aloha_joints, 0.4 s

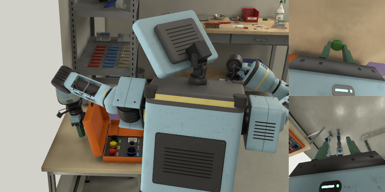R joints 90 34 -61 119 -84 115 -96, 354 -141 298, 0 0 -100, 1 -100 0, 58. L joints -50 110 12 77 -47 49 78, 361 596 42, 4 -20 -98, 98 18 0, 36. Torso joints 513. Base. Camera -1269 -52 1052, 89 17 -41, 20 -98 3
[-0.868, 1.917, 0.207, 1.337, -0.816, 0.853, 1.366, 0.33, 1.572, 0.591, -1.064, 2.079, -1.472, 2.000, -1.673, 0.53, 0.513, 0.000, 0.000, 0.000]

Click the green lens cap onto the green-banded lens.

[-0.401, 1.862, -0.009, 1.427, -0.987, 1.064, 1.490, 0.26, 1.571, 0.592, -1.064, 2.078, -1.473, 1.999, -1.674, 0.53, 0.513, 0.000, 0.000, 0.000]
